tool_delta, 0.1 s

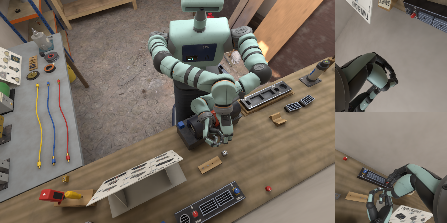R 168 622 278, 0 100 1, 7 1 -100, 17, tips 13 24 104, 20 54 105, 5 54 105. L 171 679 268, 76 0 -65, 65 0 76, 0, tips 15 -31 90, 16 -43 92, 6 -36 56. Base. Camera 992, -7 84 54, 100 8 0

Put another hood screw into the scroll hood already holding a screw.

R500502514499500499499t500501500m500500500 L500499499500500500501t500498499i500502499m500500500 B500500500
